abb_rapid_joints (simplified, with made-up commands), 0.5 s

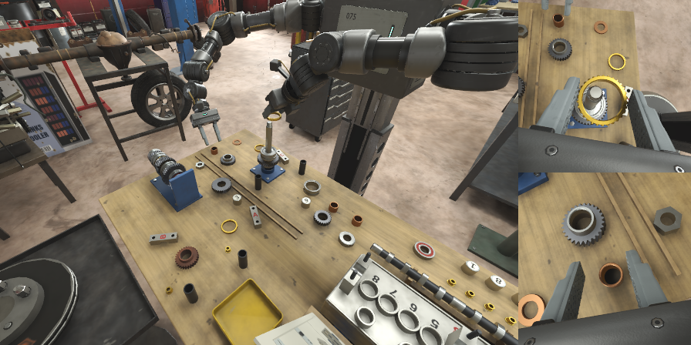R joints 77 55 -108 83 -33 27 -134, 551 -327 63, 13 65 -75, 98 -21 -1, 44. L joints 98 17 -100 106 -40 12 -95, 461 -72 260, -12 -64 -76, -98 17 1, 51. Torso joints 842. Base. Camera 958 410 618, -50 -55 -67, -74 67 0
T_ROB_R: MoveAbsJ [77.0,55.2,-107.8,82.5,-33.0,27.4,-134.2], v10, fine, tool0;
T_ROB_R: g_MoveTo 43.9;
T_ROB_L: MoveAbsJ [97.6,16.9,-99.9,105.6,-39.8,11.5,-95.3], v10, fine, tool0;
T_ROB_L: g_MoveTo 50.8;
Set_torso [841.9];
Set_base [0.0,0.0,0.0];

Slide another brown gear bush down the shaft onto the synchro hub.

T_ROB_R: MoveAbsJ [76.4,54.9,-107.8,82.0,-32.5,27.3,-134.5], v10, fine, tool0;
T_ROB_L: MoveAbsJ [96.3,14.8,-100.3,103.2,-39.2,10.7,-96.2], v40, fine, tool0;
T_ROB_L: g_MoveTo 39.4;
Set_base [0.1,0.0,0.0];
